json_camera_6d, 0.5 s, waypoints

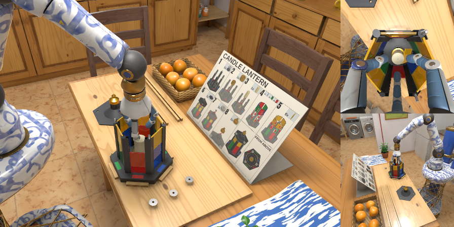R -99 45 913, -2 65 76, 83 43 -35, 47, tips 0 -31 147, 27 16 147, -27 15 147. Base. Camera 763, 3 -79 -61
{"arm": {"position": [-0.099, 0.045, 0.913], "rotation": [0.553, -0.629, 0.546, 0.833, 0.430, -0.348], "gripper": 0.047, "thumb": [0.000, -0.031, 0.147], "index": [0.027, 0.016, 0.147], "middle": [-0.027, 0.015, 0.147]}, "base": [0.000, 0.000, 0.000]}

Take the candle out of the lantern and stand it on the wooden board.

{"arm": {"position": [-0.100, 0.083, 0.944], "rotation": [0.553, -0.630, 0.546, 0.833, 0.430, -0.348], "gripper": 0.047, "thumb": [0.000, -0.031, 0.147], "index": [0.027, 0.016, 0.147], "middle": [-0.027, 0.016, 0.147]}, "base": [0.000, 0.000, 0.000]}
